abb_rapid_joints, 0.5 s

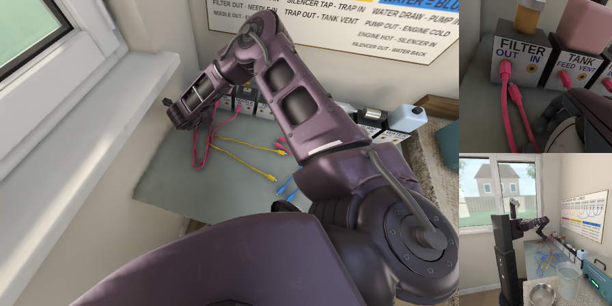R joints 97 7 -135 93 -119 71 -8, 546 -49 1, 30 19 -93, 42 -91 -5, 9, tips 15 24 91, 15 55 92, 5 36 62, -8 34 56, -18 33 50. Torso joints 639. Base. Head -19 62. Camera 112 -23 521, 44 -15 -88, -33 -94 0
MoveAbsJ [96.7,7.4,-134.6,92.8,-119.3,71.4,-8.0], vmax, fine, tool0;
g_MoveTo 9.3;
Set_thumb [15.0,24.0,90.7];
Set_index [14.6,55.3,91.9];
Set_middle [5.4,36.5,61.9];
Set_ring [-8.2,33.9,55.9];
Set_little [-18.2,32.9,50.0];
Set_torso [639.5];
Set_base [0.0,0.0,0.0];
Set_head [-19.4,62.1];

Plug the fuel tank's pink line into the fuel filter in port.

MoveAbsJ [95.8,7.1,-134.9,92.0,-120.0,71.1,-7.6], vmax, fine, tool0;
g_MoveTo 2.4;
Set_thumb [13.9,28.8,90.5];
Set_index [14.8,50.7,92.1];
Set_middle [5.4,36.5,62.0];
Set_ring [-8.2,33.9,56.0];
Set_little [-18.0,32.9,50.7];
Set_base [0.0,-0.1,0.0];
Set_head [-19.3,62.0];
